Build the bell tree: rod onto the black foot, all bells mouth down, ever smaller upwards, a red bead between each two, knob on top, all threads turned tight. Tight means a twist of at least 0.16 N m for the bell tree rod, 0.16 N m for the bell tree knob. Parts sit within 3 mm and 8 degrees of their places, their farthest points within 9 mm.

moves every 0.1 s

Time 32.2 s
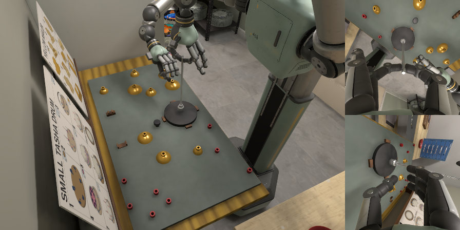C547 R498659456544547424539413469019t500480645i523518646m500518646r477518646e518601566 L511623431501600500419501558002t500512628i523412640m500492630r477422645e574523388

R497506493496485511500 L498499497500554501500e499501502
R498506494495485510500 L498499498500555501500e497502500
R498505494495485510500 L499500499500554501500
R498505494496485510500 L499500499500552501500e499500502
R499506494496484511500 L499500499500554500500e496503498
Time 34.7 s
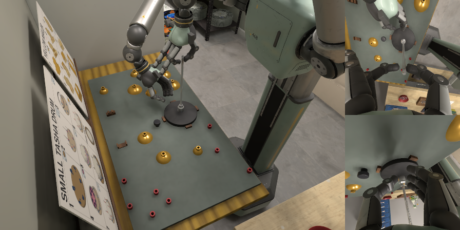C547 R492677443553582480552487584019t500480645i523518646m500518646r477518646e498577511 L510623430500600500585500552012t500516629i523400632m500486630r477400631e576522391

Li500497497
Li500498498
Lt500499500
hold
Ri500501500m500501500r500501501
Rt500492503i500512503m500508503r500513504
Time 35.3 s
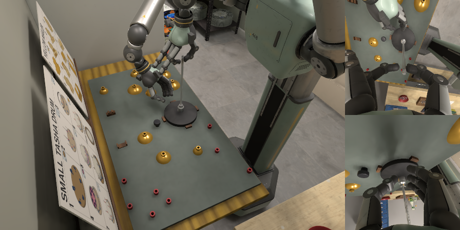C547 R492677443552583480551489585020t500480645i523519647m500518646r477519647e498576511 L510623430500600500585500552012t500516629i523400631m500486630r477398630e576521391

Rt500474505i500539504m500526505r500541504
Rt500458504i500563495m500544503r500567492
Rt500453498i500568482m500546498r500568480
Ri500549479m500533495
Rt500480495r500522486
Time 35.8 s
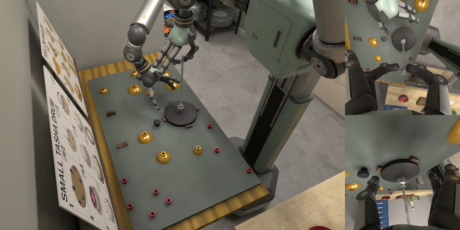C547 R492677443552583480551488585121t500432648i523596634m500570648r477596634e498576511 L510623430500600500585500552012t500516629i523400631m500486630r477398630e576522391

Rt500489496i500510492r500510493
Rr500504497
Rt500498499m500499500r500502498 L502499500500497500500
Rt500503499m500495499 L502499500500484500500
Rt500507500m500492500 L502499499501469500500
